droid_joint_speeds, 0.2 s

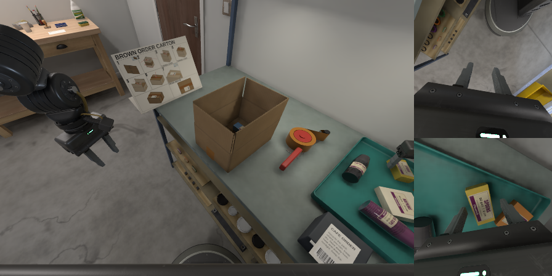R joints 100 63 -130 48 -70 13 -83, 439 -761 891, -7 -18 -98, -33 -93 19, 75. L joints 124 50 -115 132 -72 20 56, 398 296 1033, -5 -9 -99, -91 42 1, 44. Torso joints 734. Base. Head 0 49. Camera 128 -1 1426, 65 0 -76, 0 -100 0

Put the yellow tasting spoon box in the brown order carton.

[-0.15, -0.02, 0.02, -0.05, 0.12, 0.05, 0.03, 0.32, 0.00, -0.01, 0.00, 0.01, 0.00, 0.00, 0.01, 0.60, 0.000, 0.000, 0.000, 0.00, 0.00, 0.00]
